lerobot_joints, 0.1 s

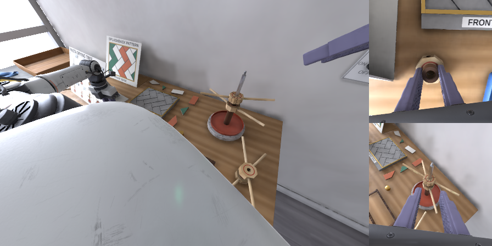R joints 102 15 -65 83 96 -74 5, 509 112 451, 26 65 -71, 93 -38 0, 37. L joints 113 119 -117 72 -98 80 -11, 125 741 43, 1 0 -100, 55 -83 0, 31. Torso joints 391. Base. Head 53 49. Camera 117 62 557, 40 53 -75, 80 -61 0
{"right_j1.pos": 102.4, "right_j2.pos": 14.6, "right_j3.pos": -65.5, "right_j4.pos": 82.5, "right_j5.pos": 95.9, "right_j6.pos": -73.8, "right_j7.pos": 4.7, "right_grip.pos": 29, "left_j1.pos": 112.5, "left_j2.pos": 119.4, "left_j3.pos": -116.5, "left_j4.pos": 71.5, "left_j5.pos": -98.0, "left_j6.pos": 80.2, "left_j7.pos": -11.2, "left_grip.pos": 24, "t1.pos": 390.5, "forward.pos": 0.0, "left.pos": 0.0, "turn_left.pos": 0.0, "pan.pos": 52.7, "tilt.pos": 48.6}

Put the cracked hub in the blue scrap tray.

{"right_j1.pos": 102.4, "right_j2.pos": 14.6, "right_j3.pos": -65.5, "right_j4.pos": 82.5, "right_j5.pos": 95.9, "right_j6.pos": -73.8, "right_j7.pos": 4.7, "right_grip.pos": 29, "left_j1.pos": 112.5, "left_j2.pos": 119.4, "left_j3.pos": -116.5, "left_j4.pos": 71.6, "left_j5.pos": -98.0, "left_j6.pos": 80.2, "left_j7.pos": -11.2, "left_grip.pos": 55, "t1.pos": 390.5, "forward.pos": -0.1, "left.pos": 0.0, "turn_left.pos": 0.0, "pan.pos": 52.7, "tilt.pos": 48.6}
